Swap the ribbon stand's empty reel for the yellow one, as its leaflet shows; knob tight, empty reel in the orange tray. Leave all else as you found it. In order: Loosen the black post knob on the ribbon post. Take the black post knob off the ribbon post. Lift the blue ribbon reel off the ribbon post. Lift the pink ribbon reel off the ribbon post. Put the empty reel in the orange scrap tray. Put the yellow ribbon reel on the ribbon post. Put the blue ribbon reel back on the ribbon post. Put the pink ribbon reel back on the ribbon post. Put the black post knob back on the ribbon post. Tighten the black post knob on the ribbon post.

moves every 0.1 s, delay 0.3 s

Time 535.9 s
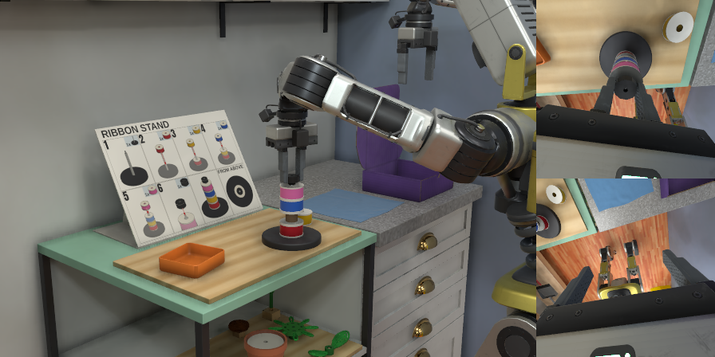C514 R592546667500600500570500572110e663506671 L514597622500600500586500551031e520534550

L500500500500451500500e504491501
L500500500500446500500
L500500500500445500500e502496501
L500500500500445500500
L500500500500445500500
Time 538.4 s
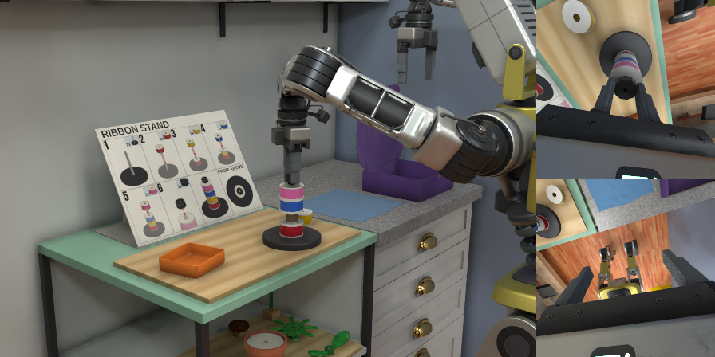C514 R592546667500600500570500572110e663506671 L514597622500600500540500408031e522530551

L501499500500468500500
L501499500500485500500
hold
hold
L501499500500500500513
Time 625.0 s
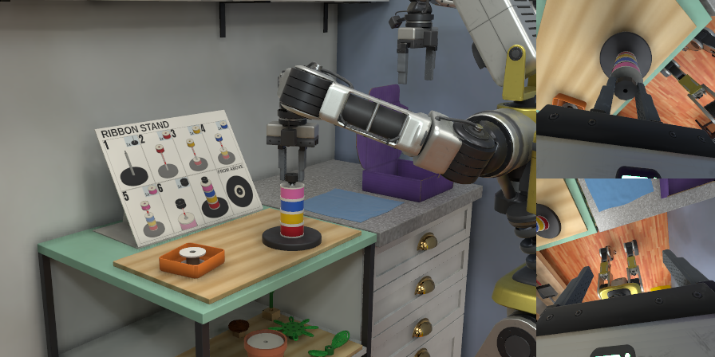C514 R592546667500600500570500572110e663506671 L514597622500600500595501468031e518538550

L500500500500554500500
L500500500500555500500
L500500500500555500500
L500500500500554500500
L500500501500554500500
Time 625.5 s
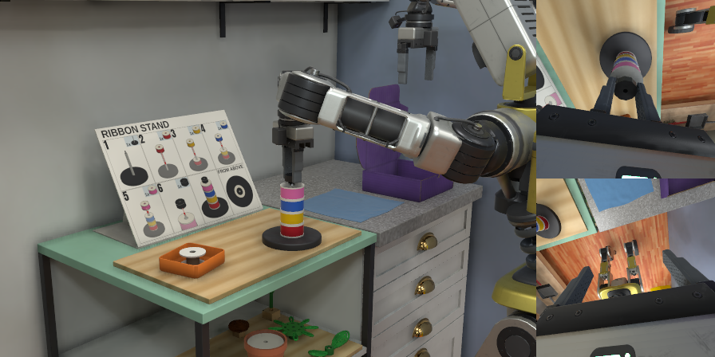C514 R592546667500600500570500572110e663506671 L514597622500600500536500407031e517540550

L500500501500555500500e499503501
L500500501500555500500
L500500501500555500500
L500500501500555500500
L500500501500555501500
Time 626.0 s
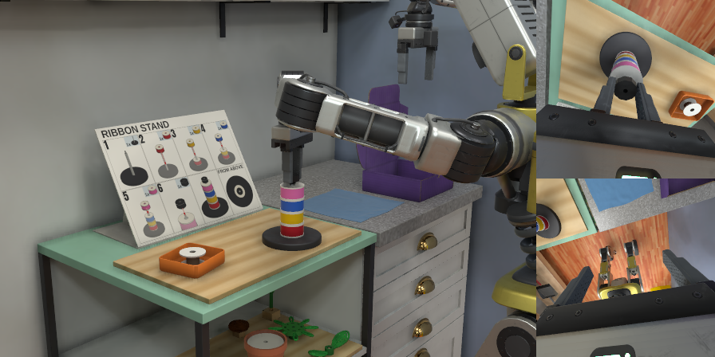C514 R592546666500600500570500572110e663506671 L514597622500600500440500420031e516543549

L500500502500555500500e500502501
L500500502500555500500
L501500502501554500500
L501500502501554500500
L501500502501555500500
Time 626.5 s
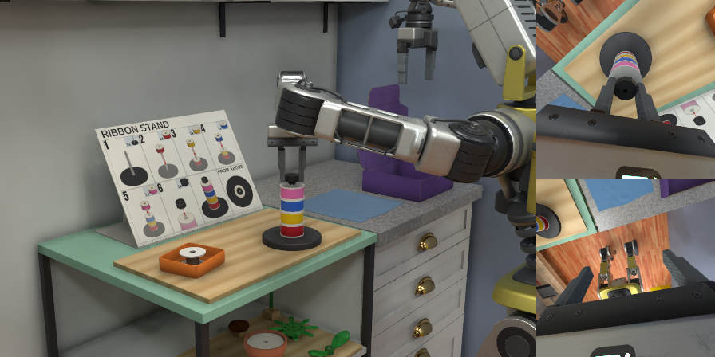C514 R592546666500600500570500572110e663506671 L514597621500600500400500509031e516546550

L501500502500555500500e499503500
L501500501500555500500
L501500501501555500500
L502500501501555500500
L502500501500553500500e500501500
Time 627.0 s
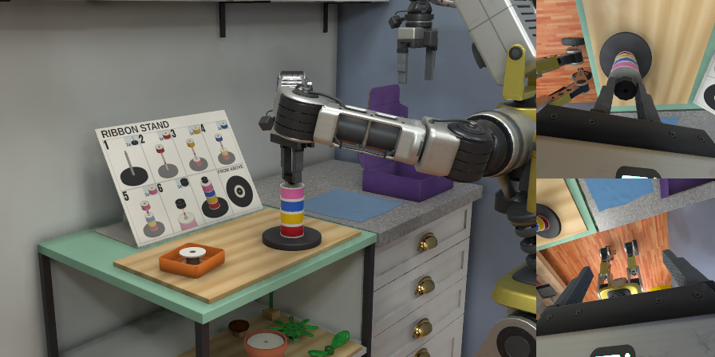C514 R592546666500600500570500572110e663506671 L514597622500600500446500584031e515548550

L502500501500548500500
L502500501500538500500
L501500500500522500500
hold
hold
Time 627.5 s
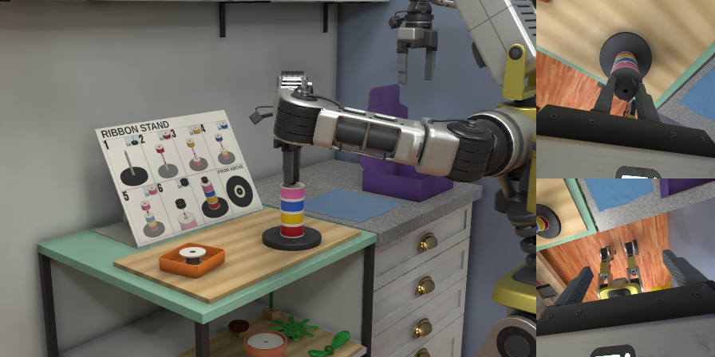C514 R592546667500600500570500572110e663506671 L514597622500600500545500589031e515550550

L501500500500500500513
hold
L501500500
hold
hold
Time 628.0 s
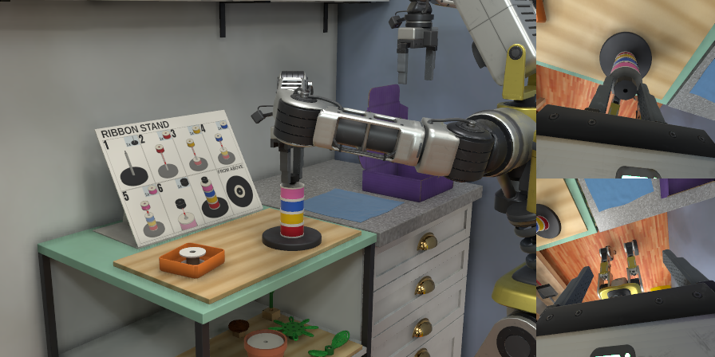C514 R592546667500600500570500572110e663506671 L514597622500600500556500583044e515550550

L500500500500490500500
L500500500501474500500
L500500500501460500500
L500500500500451499500e501495500
L500500500500447499500
L500500500500446500500
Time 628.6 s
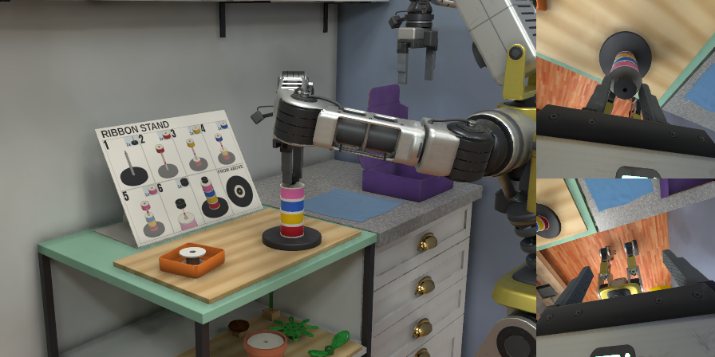C514 R592546667500600500570500572110e663506671 L514597622500600500541500591044e515550550

L500500500500446500500
L500500500500445500500e501495500
L500500500500445500500
L500500500500446500500
L500500500500446500500
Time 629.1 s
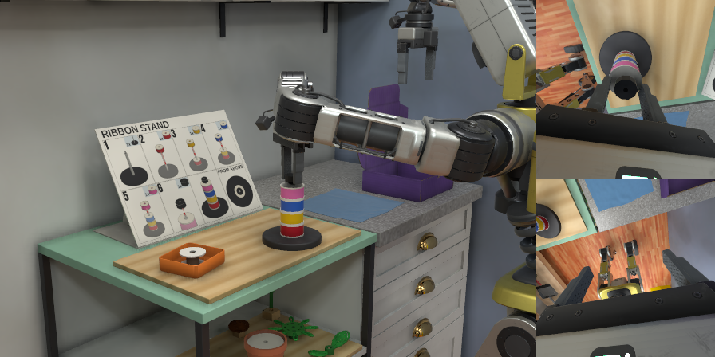C514 R592546667500600500570500572110e663506671 L514597622500600500458500591044e515548550

L500500500500445500500e502493500
L500500500500445500500
L500500500500445500500
L500500500500445500500
L500500500500446500500
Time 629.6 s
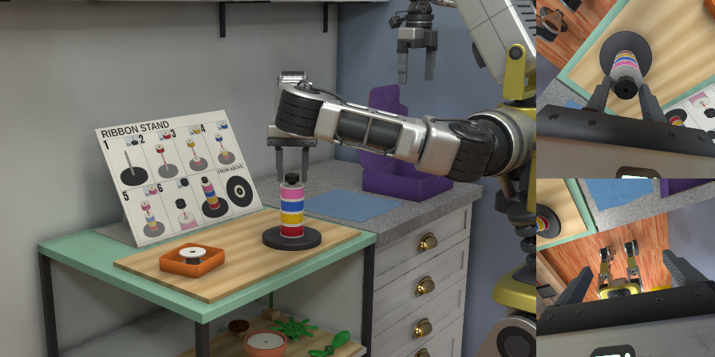C514 R592546667500600500570500572110e663506671 L514597622500600500400500502044e516546550

L500500500500446500500e502493500
L500500500500445500500
L500500500500445500500
L500500500500446500500
L500500500500446500500
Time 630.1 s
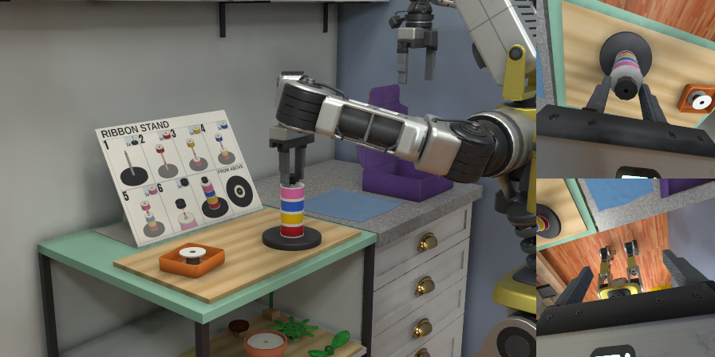C514 R592546667500600500570500572110e663506671 L514597622500600500446500416044e516543550

L501500500500445500500
L501500500500445500500e503491501
L500500500500446500500
L500499500500450500500
L500500500500456500500
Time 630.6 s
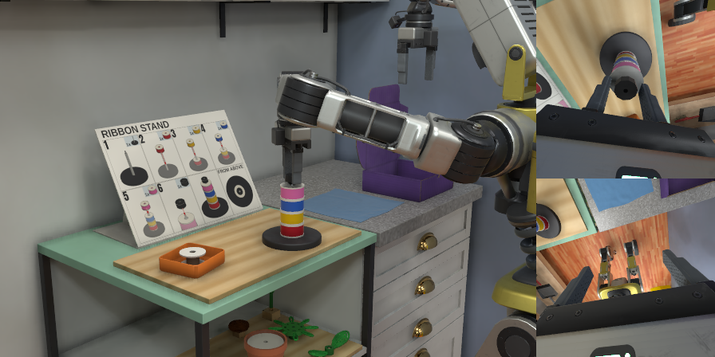C514 R592546667500600500570500572110e663506671 L514597622500600500543500410044e517541549

L500500500500470500500
L500500500500487500500
L500500500500497500500
hold
L500500500500500500476
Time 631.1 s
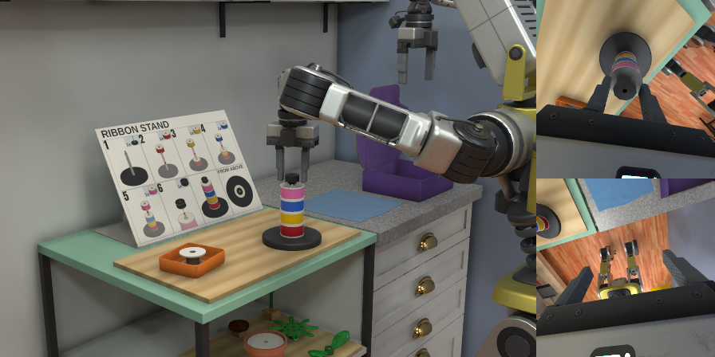C514 R592546667500600500570500572110e663506671 L514597622500600500595500470044e518538550

hold
hold
hold
hold
L500500500500510500500
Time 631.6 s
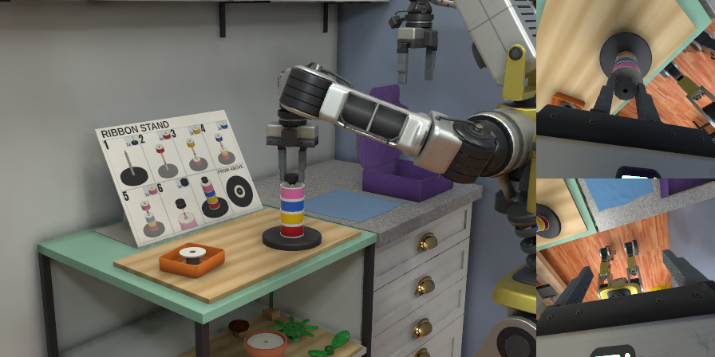C514 R592546667500600500570500572110e663506671 L514597622500600500596500473031e518538550

L500500500500526500500
L500500500500540500500
L500500500500548500500
L500500500500553500500e499503500
L500500500500554500500
L500500500500555500500
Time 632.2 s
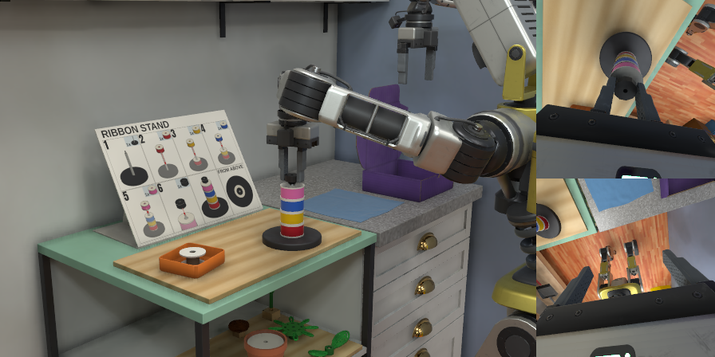C514 R592546667500600500570500572110e663506671 L514597622500600500582500442031e518539550

L500500500500555500500
L500500501500555500500
L500500501500555500500
L500500501500554500500e499503500
L500500501500554500500
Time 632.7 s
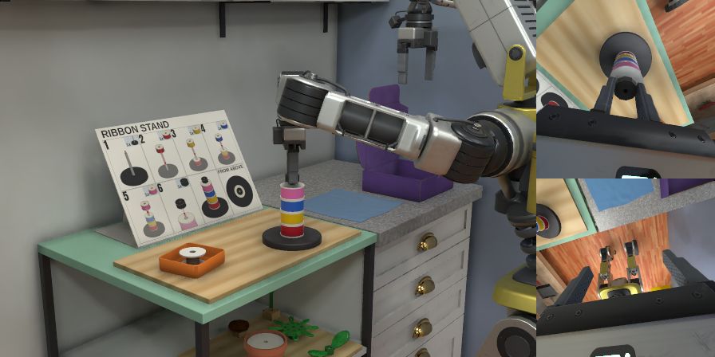C514 R592546667500600500570500572110e663506671 L514597622500600500496500400031e517542549

L500500501500555500500
L500500501500555500500
L500500501500555500500
L500500501500555500500e500501500
L500500502501555500500
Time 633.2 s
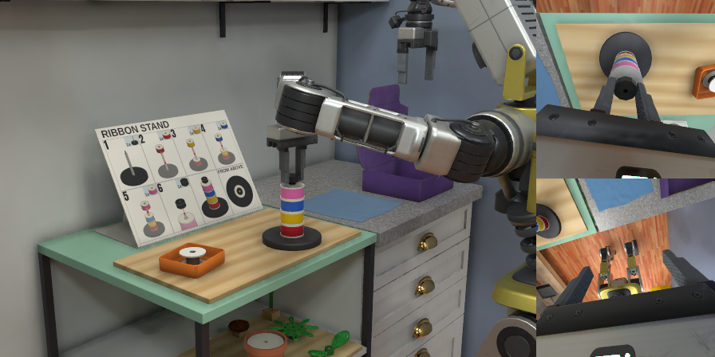C514 R592546666500600500570500572110e663506671 L514597622500600500413500450031e516545550

L501500502501555500500
L501500502500555500500
L501500501500555500500
L501500501501554500500
L501500501500554500500e500500500
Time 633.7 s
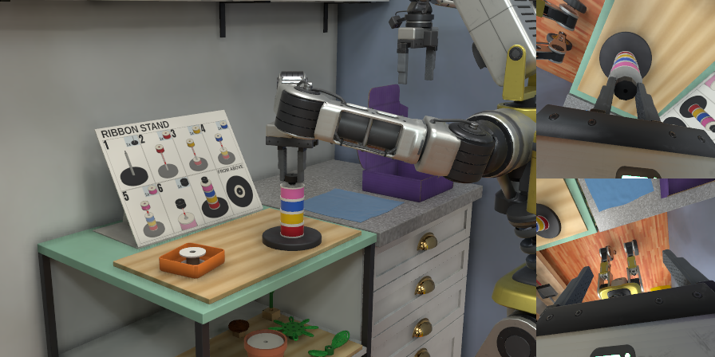C514 R592546666500600500570500572110e663506671 L514597622500600500408500538031e515547550

L501500501500555500500
L501500501501555500500
L501500501500551500500
L501500501500544500500
L501500500501530500500
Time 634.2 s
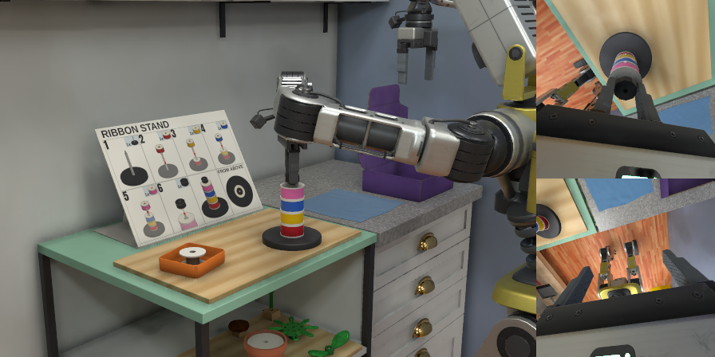C514 R592546667500600500570500572110e663506671 L514597622500600500493500600031e515549550

L501500500500514500500
hold
hold
L501500500500499500513
hold
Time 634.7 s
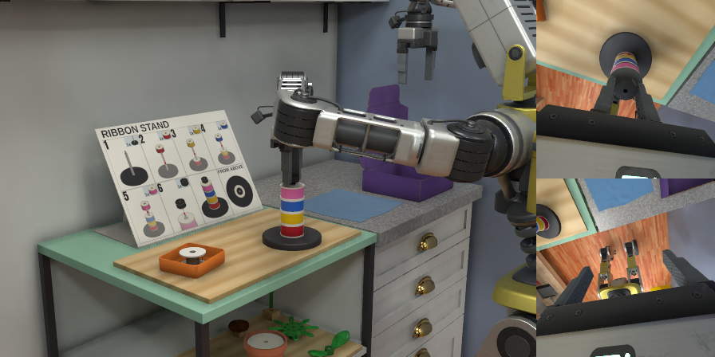C514 R592546667500600500570500572110e663506671 L514597622500600500555500583031e515550550

hold
hold
L500500500500496500500
L500500500500483500500
L500500500500468500500
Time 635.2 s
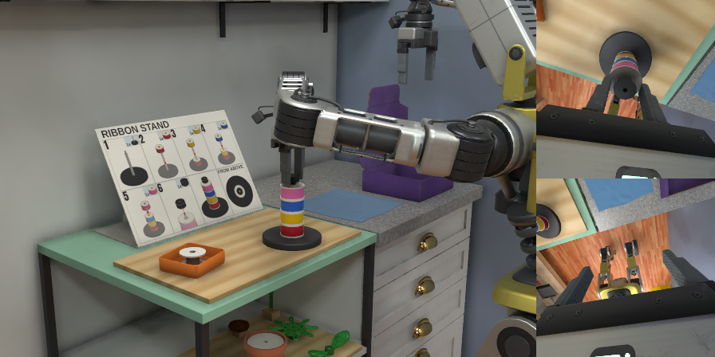C514 R592546667500600500570500572110e663506671 L514597622500600500556500583044e515551550

L500500500501455500500e501494499
L500500500501448500500
L500500500500446499500
L500501500500446499500
L500500500500446500500
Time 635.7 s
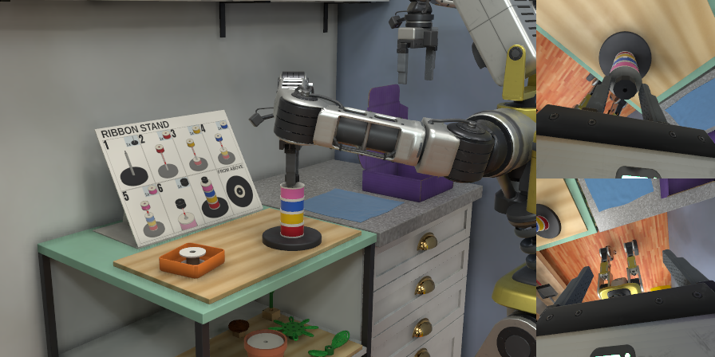C514 R592546667500600500570500572110e663506671 L514597622499600500506500600044e515549550

L500500500500445500500e501495499
L500500500500445500500
L500500500500445500500
L500500500500446500500
L500500500500446500500e501495500
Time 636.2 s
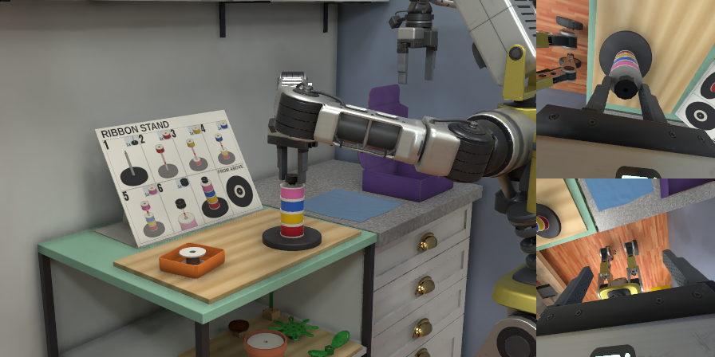C514 R592546667500600500570500572110e663506671 L514597622500600500425500566044e515548550

L500500500500445500500
L500500500500445500500
L500500500500445500500e502493500
L500500500500445500500
L500500500500446500500
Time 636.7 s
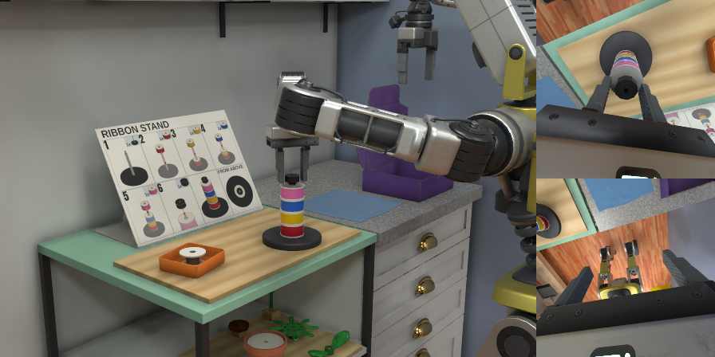C514 R592546667500600500570500572110e663506671 L514597622500600500408500462044e516546550

L500500500500446500500
L500500500500445500500
L501500500500445500500e502493500
L501500500500446500500
L500499500500446500500
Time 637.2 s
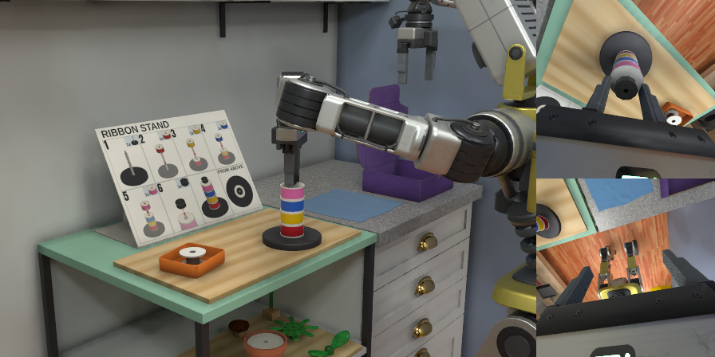C514 R592546667500600500570500572110e663506671 L514597622500600500483500401044e516543550

L500500500500445500500
L500500500500447500500e503492501
L500500500500453500500
L500500500500462500500
L500500500500478499500
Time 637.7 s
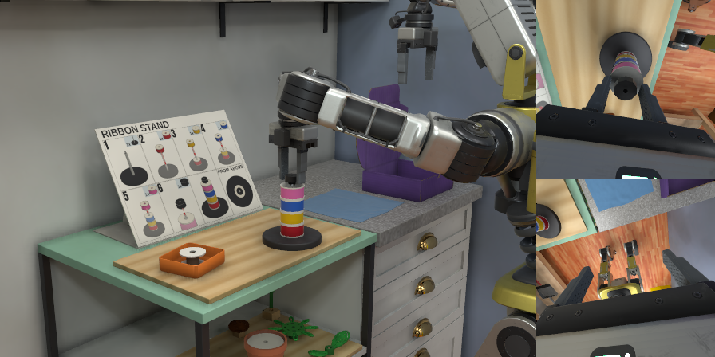C514 R592546667500600500570500572110e663506671 L514597622500600500575500434044e517540550

hold
hold
L500500500500501500460
L500500500500500500460
L500500500500500500461
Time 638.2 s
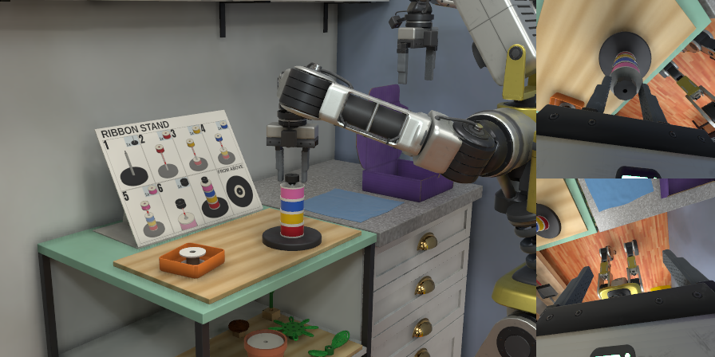C514 R592546667500600500570500572110e663506671 L514597622500600500596500473044e518538550

hold
hold
L500500500500510500500
L500500500500525500500
L500500500500538500500
L500500500500547500500
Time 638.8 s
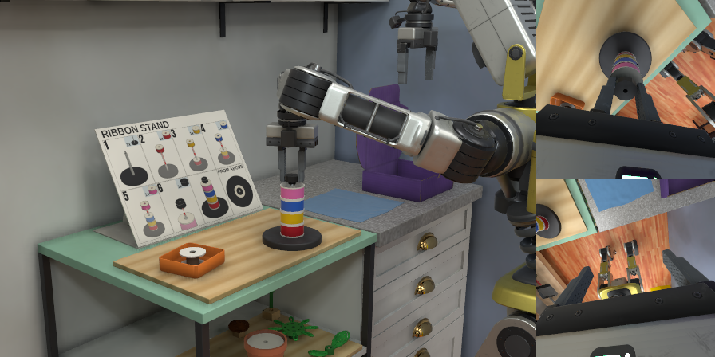C514 R592546667500600500570500572110e663506671 L514597622500600500596500471031e518538550

L500500500500551500500
L500500500501553500500e499503499
L500500500501553500500
L500500500500553501500
L500500501501553500500
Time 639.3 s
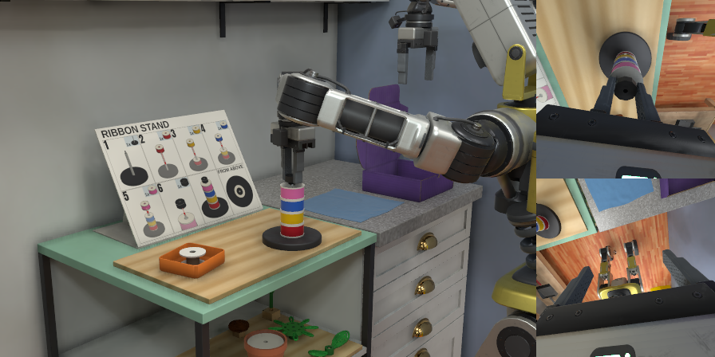C514 R592546667500600500570500572110e663506671 L514597622500600500547500412031e517541550

L500500501501553500500
L500500501501553500500
L500501501500554500500e499503500
L500501501501554500500
L500501501501553500500
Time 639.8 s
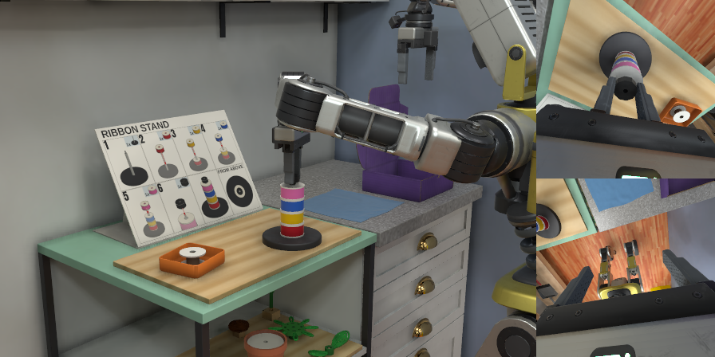C514 R592546666500600500570500572110e663506671 L514597622500600500462500408031e516543550

L500501501500553500500
L500501501500553500500
L500501501500553500500
L500501501500553499500e500501500
L501501501500554499500
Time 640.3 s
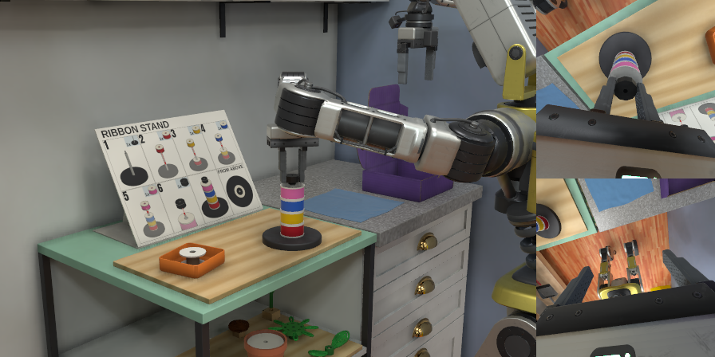C514 R592546666500600500570500572110e663506671 L514597622500600500400500491031e516546550

L501502501500554500500
L501502501500553500500
L501503501500553500500
L501503501500553500500
L501503501500553500500
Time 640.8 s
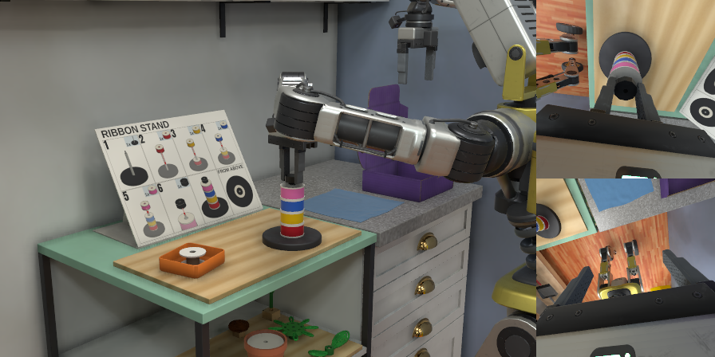C514 R592546666500600500570500572110e663506671 L514597622499600500430500571031e515548550

L501504501500550500500e500501500
L501504501500543500500
L501504501500534500500
L501505500500527500500
L501505500500521500500
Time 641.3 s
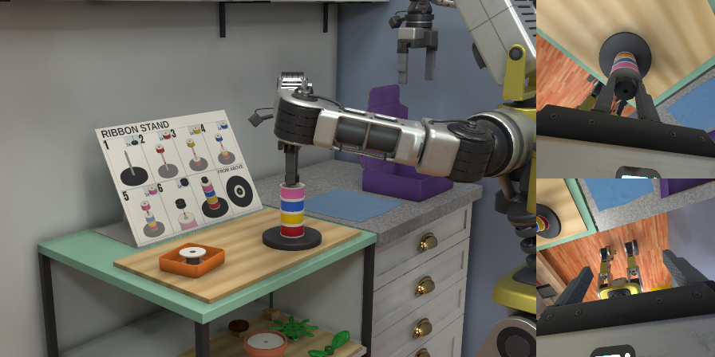C514 R593546666500600500570500572110e663506671 L514597622500600500526500597031e515550550

L501506500500517500500
L501506500500513500500
L501506500499512500500
L501506500499509500500
hold
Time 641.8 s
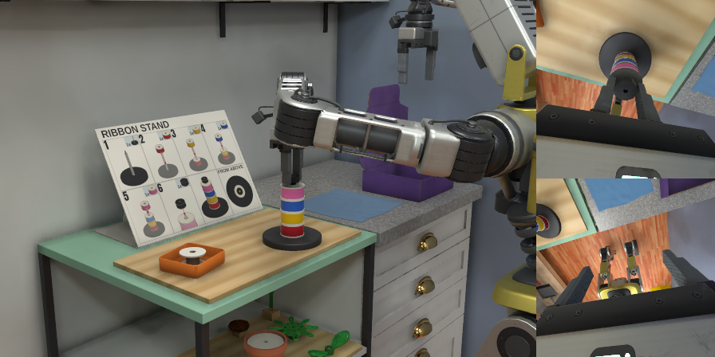C514 R593546666500600500570500572110e663506671 L514598622500600501560500580031e515551550

hold
L500506499
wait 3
L500504499499503500539
L500502499
L500501500
L500497500
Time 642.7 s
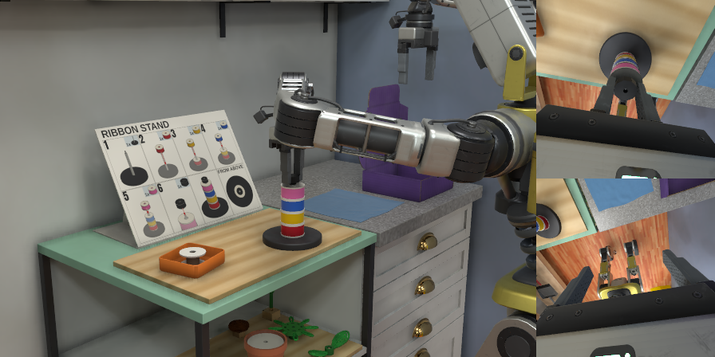C514 R593546667500600500570500572110e663506671 L514598622500600501567500574031e515551550

L500489500
L500480500
L500469500
L501463500
L504464499
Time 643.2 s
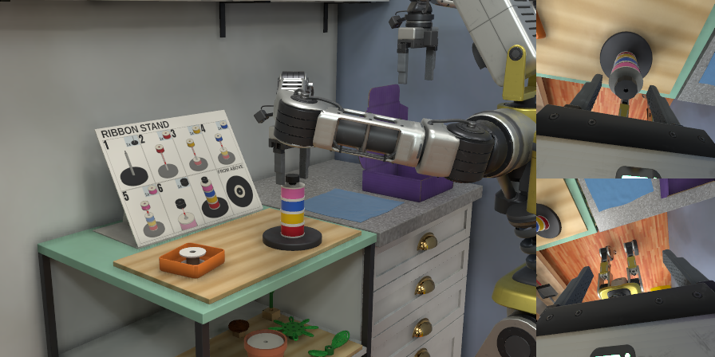C514 R592546667500600500570500572110e663506671 L514596622500600500569500572070e515550550

L509470498
L516481494e503488496
L524490491
L523496491
L518499493
